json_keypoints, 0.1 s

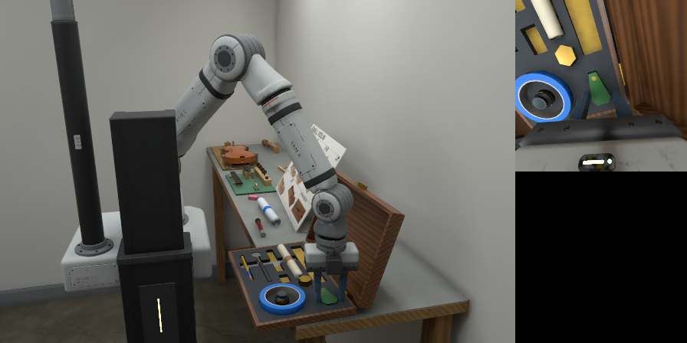R -290 -379 31, 1 -1 -100, -17 -99 1, 42. Base. Camera -1103 -69 582, 94 -17 -29, -18 -98 -1
{"arm": {"points": [-290.6, -377.3, 151.4, -284.3, -348.3, 31.1, -294.8, -409.1, 31.7]}, "base": [0.0, 0.0, 0.000]}

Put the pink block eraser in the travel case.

{"arm": {"points": [-289.9, -376.8, 171.6, -283.5, -347.8, 51.4, -294.0, -408.6, 51.9]}, "base": [0.0, 0.0, 0.001]}
